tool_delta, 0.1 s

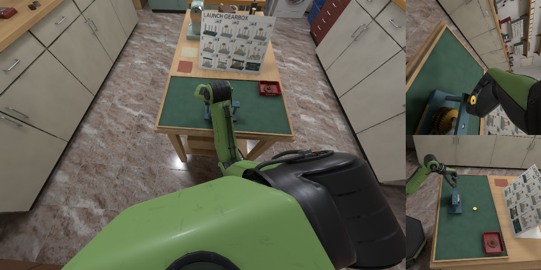R 24 512 450, 35 84 43, -85 9 52, 10, tips 15 29 124, 15 65 126, 6 44 74, -10 40 66. Base. Camera 639, 0 89 45, 100 0 0

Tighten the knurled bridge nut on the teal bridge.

R498499500508531540490t500505499i501493498m500500499r500500499 B500500500
